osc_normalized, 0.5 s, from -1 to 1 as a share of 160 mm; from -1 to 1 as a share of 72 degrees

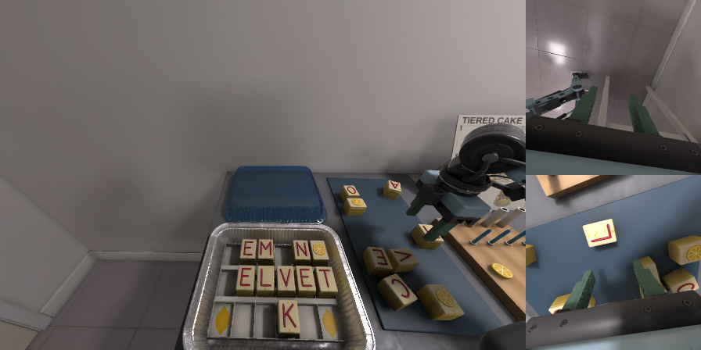R 408 -442 98, 1 0 -100, -96 27 -1, 61. L 354 382 159, 1 -1 -100, 98 -19 1, 50. Base. Head -10 38. Camera 220 -16 454, 77 -14 -62, -18 -98 0

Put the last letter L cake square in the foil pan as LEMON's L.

[-0.029, -0.313, -0.072, -0.002, 0.001, -0.007, -0.11, 0.000, 0.000, 0.000, 0.000, 0.000, 0.000, 0.10, 0.000, 0.000, 0.000, 0.000, 0.000]
